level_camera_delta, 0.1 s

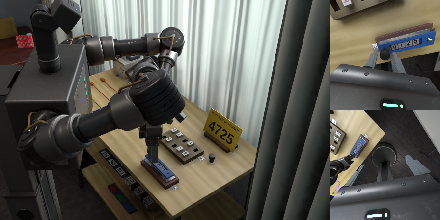R -31 832 946, 0 100 0, 3 0 -100, 110. L -57 1079 1203, 0 100 0, 15 0 -99, 37. Base. Camera 1164, 0 59 81, 100 0 0

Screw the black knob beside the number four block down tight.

R500500500 L500499500500477500500 B500500500
